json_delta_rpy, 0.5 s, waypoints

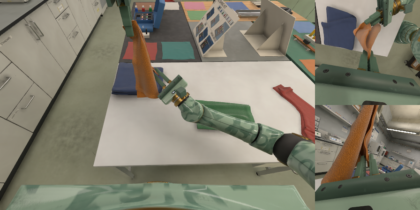R 510 7 1078, 68 67 29, 44 -69 57, 10. L 496 78 1242, 1 -4 -100, -100 -1 0, 3. Base. Head 0 55. Camera 122 0 1414, 57 0 -82, 0 -100 0

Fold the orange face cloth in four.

{"right": {"position": {"x": -0.3, "y": -0.1, "z": -0.2}, "grip": 0.07}, "left": {"position": {"x": 0.0, "y": -0.1, "z": 0.1}, "rotation": {"roll": 0.0, "pitch": 0.0, "yaw": -0.1}, "grip": 0.01}, "base": {"forward": 0.0, "left": -0.1, "turn_left": 0.0}, "head": {"pan": 0.0, "tilt": -0.2}}
